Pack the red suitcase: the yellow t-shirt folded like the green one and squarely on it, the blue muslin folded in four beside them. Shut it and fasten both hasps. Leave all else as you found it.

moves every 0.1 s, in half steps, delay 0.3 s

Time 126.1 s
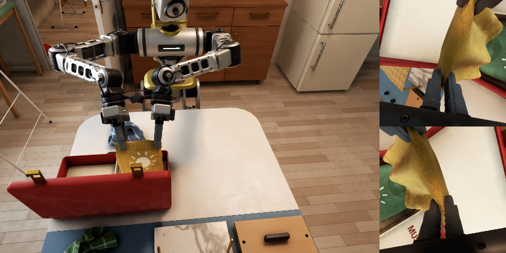C543 R457645380522572435496434425008e391615462 L482645383494573432479566572007e540608467

L500500500
hold
hold
hold
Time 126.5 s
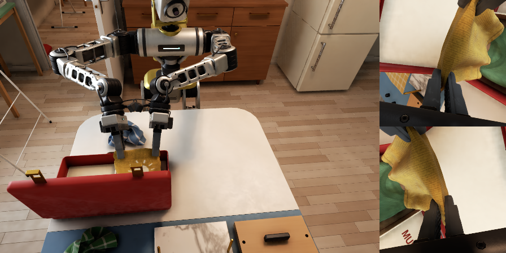C543 R456649378522571433496432427008e391616462 L481649381494571430479568570007e539609466

hold
hold
hold
hold
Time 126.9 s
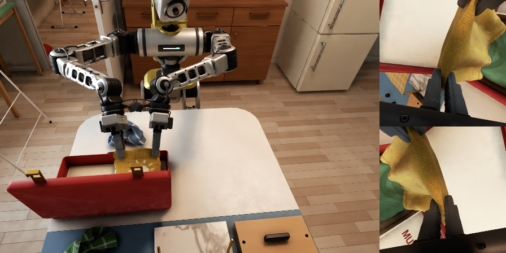C543 R456649378522571433496432427008e391616462 L481649381494571430479568570007e539609466

hold
hold
hold
hold
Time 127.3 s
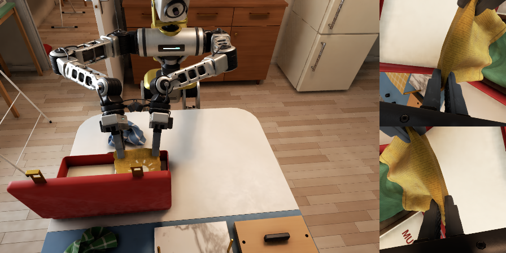C543 R456649378522571433496432427008e391616462 L481649381494571430479568570007e539609466

R502500490498500498500 L502500490498500500500
R505502478496502498500 L505500478496498500500
R505504472494502500500e514498492 L503504474494498500500
R503506474494502500500 L503506474492498500500
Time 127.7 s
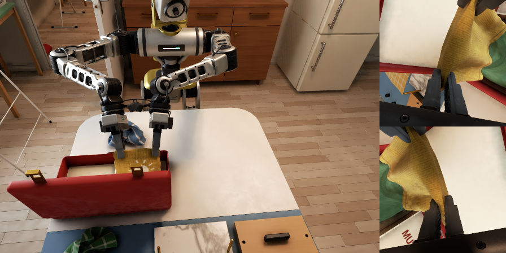C543 R456649377522571433496432427008e391616462 L481649380494571430479568570007e539610466

R503506476494502500500 L503508476492498500500
R503510480494502500500 L503510480494500500500
R501514484494500498500 L501516484494500500500
R500520490494500498500 L502520488e494506500
